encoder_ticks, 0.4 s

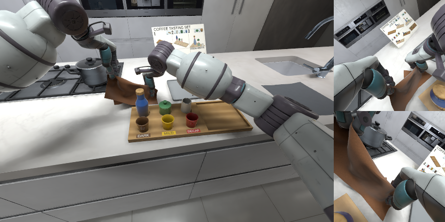R joints 102 22 -67 93 50 -78 40, 821 84 964, -1 0 -100, 91 41 -1, 0, tips 19 48 153, 31 62 155, 6 62 154. L joints 102 50 -51 112 59 -93 46, 756 230 1108, 0 0 -100, -100 4 0, 0, tips 21 -46 154, 33 -61 155, 6 -59 154. Torso joints 403. Base. Head 0 42. Camera 231 0 1361, 74 0 -67, 0 -100 0
3205,2294,1283,3104,2613,1162,2506,0,19,48,153,31,62,155,6,62,154,3209,2623,1471,3319,2716,984,2575,0,21,-46,154,33,-61,155,6,-59,154,403,0,0,2048,2047,2525

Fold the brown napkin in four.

3235,2334,1321,3149,2658,1110,2496,0,25,77,141,28,41,146,7,55,150,3209,2622,1471,3319,2716,984,2575,0,25,-77,141,28,-42,146,7,-51,149,403,0,0,2048,2046,2525
